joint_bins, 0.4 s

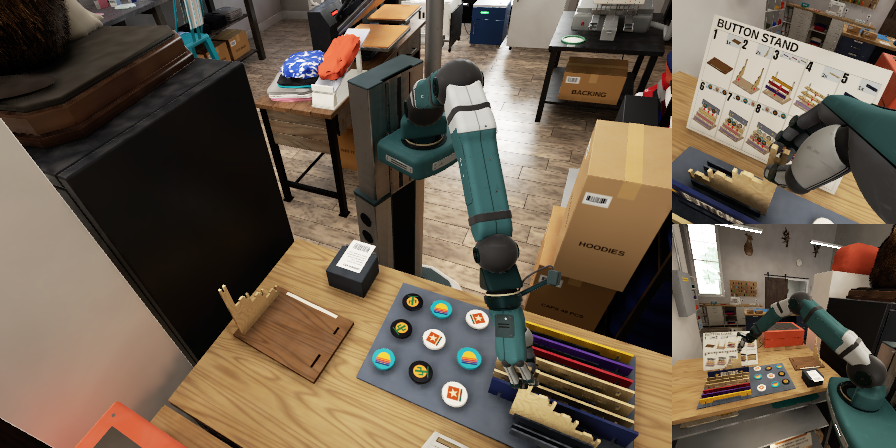R joints 35 49 80 5 42, 679 -400 1086, 44 18 -88, 38 -92 0, 11, tips 15 34 124, 24 59 125, 6 60 125. Torso joints 782. Base. Camera 782 -832 1845, -62 39 -68, 63 77 -13

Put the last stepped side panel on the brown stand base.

128 128 128 128 128 7 129 132 128 128 125 128 127 125 128 128 128 128 128
